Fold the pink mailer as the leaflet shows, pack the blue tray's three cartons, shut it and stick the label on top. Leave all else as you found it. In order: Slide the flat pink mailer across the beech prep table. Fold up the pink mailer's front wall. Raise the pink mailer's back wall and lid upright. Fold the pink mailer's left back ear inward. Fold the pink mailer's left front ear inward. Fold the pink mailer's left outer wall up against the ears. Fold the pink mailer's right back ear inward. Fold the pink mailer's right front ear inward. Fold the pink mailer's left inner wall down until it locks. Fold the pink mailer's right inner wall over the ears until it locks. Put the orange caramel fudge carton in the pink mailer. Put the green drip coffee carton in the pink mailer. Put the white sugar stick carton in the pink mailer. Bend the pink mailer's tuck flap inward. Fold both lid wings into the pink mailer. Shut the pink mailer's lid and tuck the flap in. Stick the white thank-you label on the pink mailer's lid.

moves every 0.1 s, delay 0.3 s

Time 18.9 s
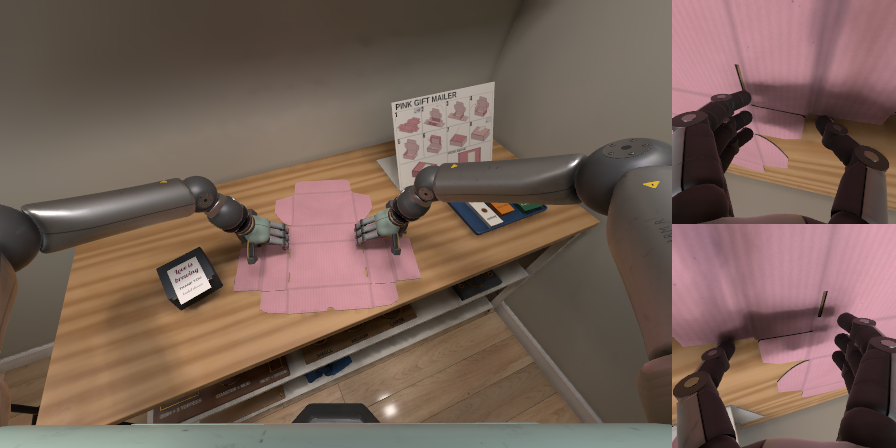C551 R529674377477594526403480485110t500436645i523563647m500563647r477563647e590561317 L449674371523592531403524498069t500544645i523458646m500458646r477458646e385574301

R513501478499494500500 L515503460498494499500
R513501478499494500500 L515503459498494499500
R512501478499493501500 L514503460499493499500
R511501479499494501500 L514503463499494499500
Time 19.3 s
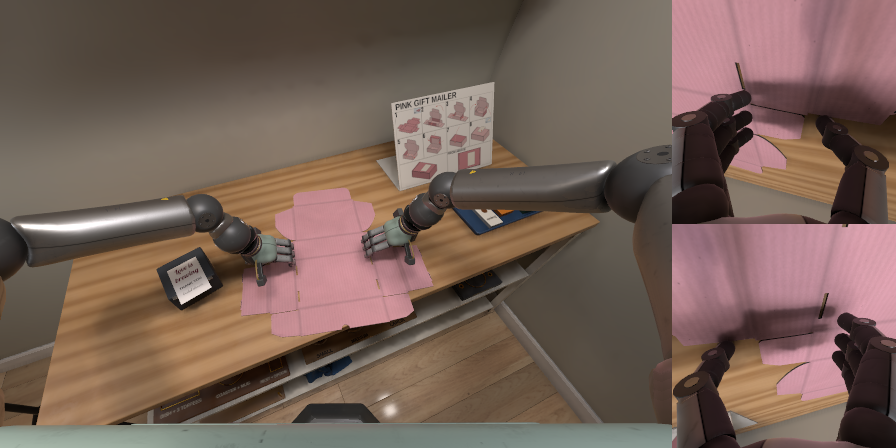C551 R535674368475594522405481475110t500436645i523563647m500563647r477563647e598561313 L455674356520593531404524488070t500545645i523458646m500458646r477458646e382575298

R507501486499496501500e510504493 L509503475499496499500
R503501494t500499500
hold
L500503497
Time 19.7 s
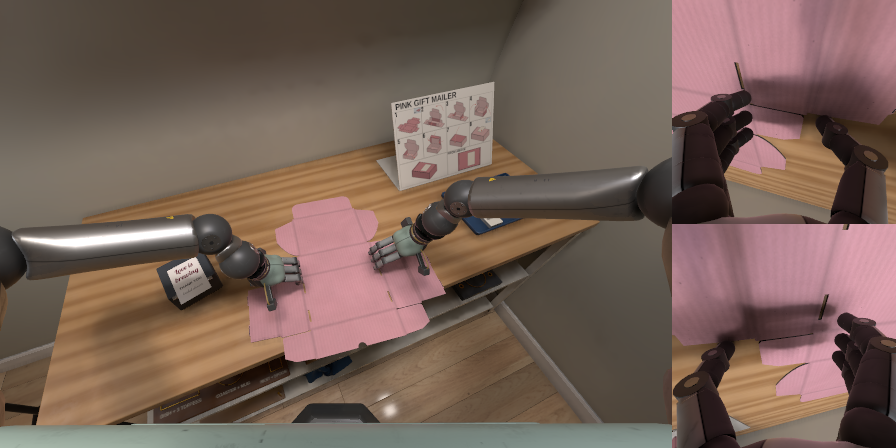C551 R539674360473595519408481466110t500436645i523563647m500563647r477563647e605559309 L461674341517593532405524481070t500545645i523458646m500458646r477458646e381578296

R501501497 L501503495
R505501491500498501500 L507503482499497499500t500502500
R508501484500496501500 L513503468499495499500
R509501482499495500500 L515503463500494499500e507509502
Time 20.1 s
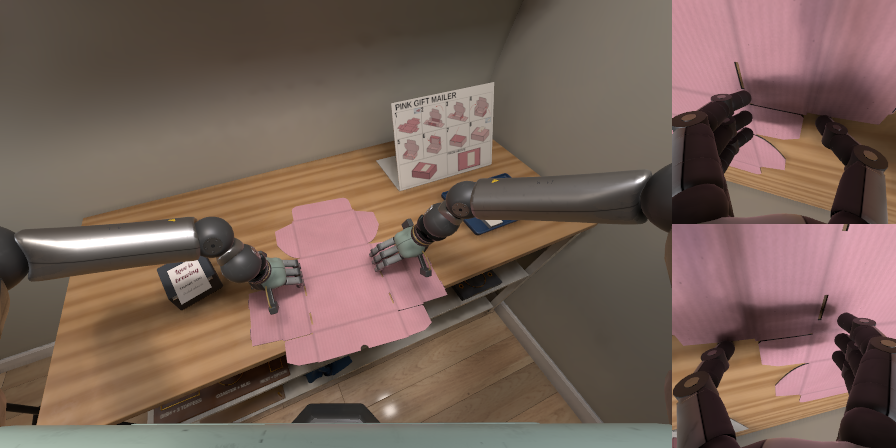C551 R540674360473595518408480466110t500435645i523563647m500563647r477563647e606560308 L461674341516593532405524479069t500544645i523458646m500458646r477458646e382578296

R508501485499496501500 L514503466500495499500
R505501490 L510503474499496499500
R503500493499499500500e505506495 L506501482499497498500
R501493497e504505496 L503495491
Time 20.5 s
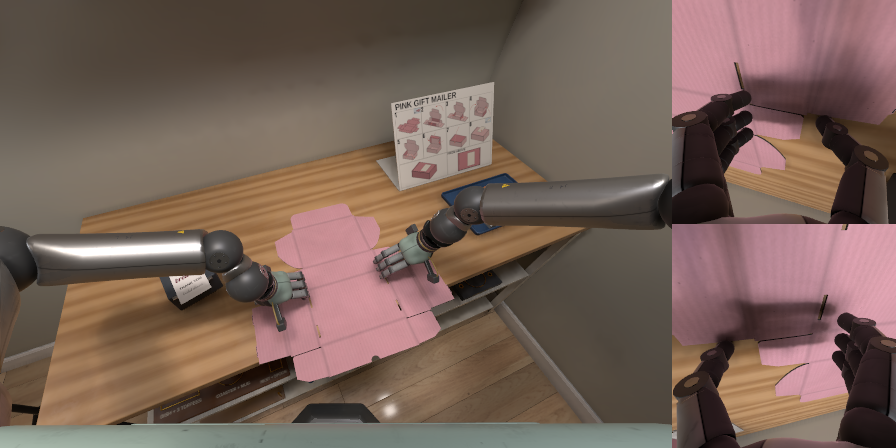C551 R542674354472595517410481460111t500435645i523563647m500563647r477563647e610560306 L465674330514593533406524474070t500545645i523458646m500458646r477458646e383581297

R498485499499501500500t500499500i500502500m500502500r500502500 L500487496501500499500
R488479494497507497500t500496500i500505500m500505500r500505500 L501481497504506502500t500500499
R478479486493513492500 L504481492508513505500t500499500
R469484478490519488500 L507487487511520508500
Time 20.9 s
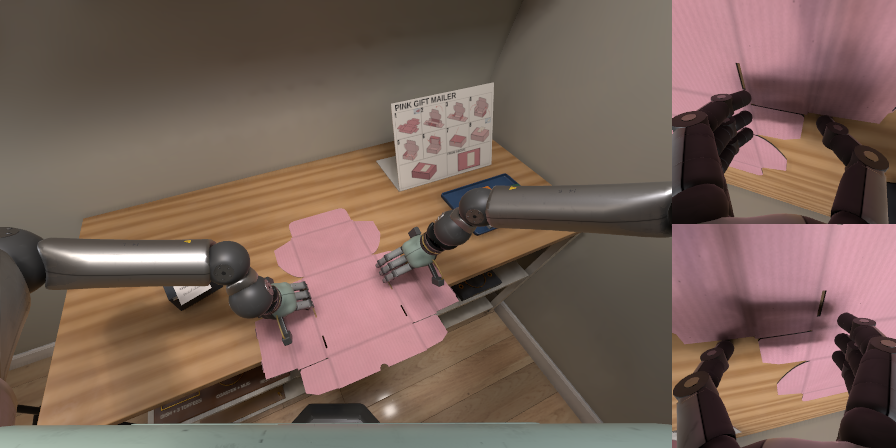C551 R543673352472595516411480459111t500435645i523563647m500563647r477563647e612561303 L468673324514593533408524471071t500546645i523458646m500458646r477458646e385583297

R466489473488522486500 L508493483514524510500
R470492476490519487500 L509496481515526510500e503505501
R478494482493514490500e458497520 L509497481515526509500e498500498
R489497489496508495500 L509497484512521508500e496495500
